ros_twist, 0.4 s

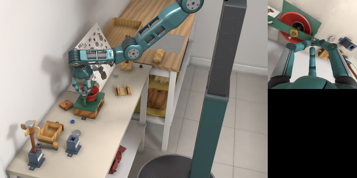R 541 146 174, 0 0 -100, 4 100 0, 14, tips 0 -15 152, 13 8 154, -14 8 153. Base. Camera -30 1494 1229, 18 -79 -58, -97 -25 4

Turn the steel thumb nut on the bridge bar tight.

twist: {linear: {x: -0.002, y: 0.002, z: -0.005}, angular: {x: 0.01, y: 0.00, z: 0.63}}
gripper: {position: 0.027}
thumb: {thumb_x: 0.000, thumb_y: -0.022, thumb_z: 0.000}
index: {index_x: 0.017, index_y: 0.010, index_z: -0.002}
middle: {middle_x: -0.017, middle_y: 0.011, middle_z: 0.000}
cmd_vel: {linear: {x: 0.000, y: 0.000}, angular: {z: 0.000}}
